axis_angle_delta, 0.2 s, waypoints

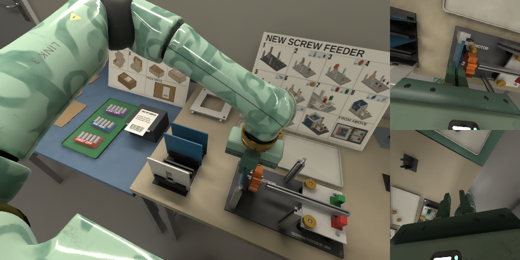R 376 -459 1060, 0 0 -100, -78 -62 0, 22. L 399 8 951, -1 0 -100, 1 -100 0, 4. Base. Camera 132 30 1384, 59 26 -76, 39 -92 0

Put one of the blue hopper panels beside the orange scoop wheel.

right position: 0.0 0.0 0.0
left position: 0.0 0.0 -0.1; rotation: 0.92 -0.40 -0.05 0.2; gripper: 0.0
base: 0.0 0.0 0.0
